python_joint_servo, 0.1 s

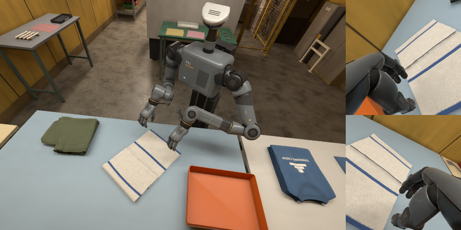R joints -7 13 -37 131 -16 -87 35, 432 -105 152, 0 0 -100, 100 1 0, 45, tips 17 16 124, 26 78 125, 6 78 125, -15 78 121. L joints 11 48 -51 137 3 -85 68, 433 118 153, 1 0 -100, -100 -1 -1, 45, tips 17 -16 124, 26 -78 125, 6 -78 125, -15 -78 121. Torso joints 739. Base. Camera 865 398 959, -55 -40 -74, -65 75 8
right.servo_j([-0.130, 0.233, -0.654, 2.289, -0.277, -1.520, 0.605])
right.gripper.move(0.045)
right.move_thumb(0.017, 0.016, 0.124)
right.move_index(0.026, 0.078, 0.125)
right.move_middle(0.006, 0.078, 0.125)
right.move_ring(-0.015, 0.078, 0.121)
left.servo_j([0.194, 0.845, -0.893, 2.388, 0.054, -1.484, 1.187])
left.gripper.move(0.045)
left.move_thumb(0.017, -0.016, 0.124)
left.move_index(0.026, -0.078, 0.125)
left.move_middle(0.006, -0.078, 0.125)
left.move_ring(-0.015, -0.078, 0.121)
torso.move(0.739)
base.move(0.000, 0.000, 0.000)

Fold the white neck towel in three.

right.servo_j([-0.130, 0.232, -0.654, 2.291, -0.277, -1.523, 0.603])
left.servo_j([0.194, 0.845, -0.892, 2.390, 0.055, -1.485, 1.187])
torso.move(0.713)
